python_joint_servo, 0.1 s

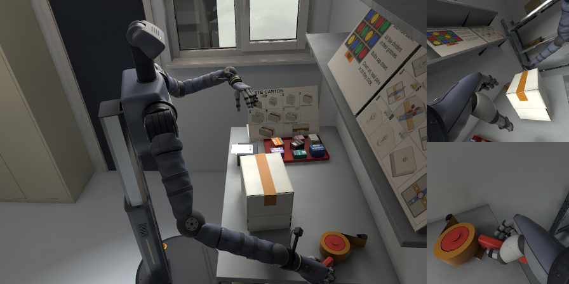R joints 4 43 -5 59 67 -13 37, 548 -563 46, 59 38 -71, 54 -84 0, 33, tips 21 22 125, 20 71 126, 3 70 126, -14 69 122, -29 67 109. L joints 28 48 -21 106 113 -64 -44, 474 146 352, -1 -58 -81, -29 78 -55, 92, tips 16 8 124, 21 -98 126, 4 -99 125, -12 -99 121, -28 -100 104. Torso joints 902. Base. Camera 86 -1143 1095, 14 81 -57, 97 -22 -8
right.servo_j([0.063, 0.751, -0.080, 1.023, 1.164, -0.235, 0.648])
right.gripper.move(0.033)
right.move_thumb(0.021, 0.022, 0.125)
right.move_index(0.020, 0.071, 0.126)
right.move_middle(0.003, 0.070, 0.126)
right.move_ring(-0.014, 0.069, 0.122)
right.move_little(-0.029, 0.067, 0.109)
left.servo_j([0.488, 0.845, -0.374, 1.849, 1.973, -1.118, -0.771])
left.gripper.move(0.092)
left.move_thumb(0.016, 0.008, 0.124)
left.move_index(0.021, -0.098, 0.126)
left.move_middle(0.004, -0.099, 0.125)
left.move_ring(-0.012, -0.099, 0.121)
left.move_little(-0.028, -0.100, 0.104)
torso.move(0.902)
base.move(0.000, 0.000, 0.000)

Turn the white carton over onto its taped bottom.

right.servo_j([-0.025, 0.783, 0.029, 1.192, 1.026, -0.321, 0.788])
right.gripper.move(0.072)
right.move_thumb(0.016, 0.000, 0.124)
right.move_index(0.021, 0.096, 0.125)
right.move_middle(0.004, 0.092, 0.126)
right.move_ring(-0.013, 0.093, 0.122)
right.move_little(-0.028, 0.092, 0.108)
left.servo_j([0.464, 0.662, -0.423, 1.693, 2.028, -1.172, -0.966])
left.gripper.move(0.083)
left.move_thumb(0.015, 0.002, 0.125)
left.move_index(0.021, -0.097, 0.126)
left.move_middle(0.004, -0.099, 0.126)
left.move_little(-0.028, -0.101, 0.104)
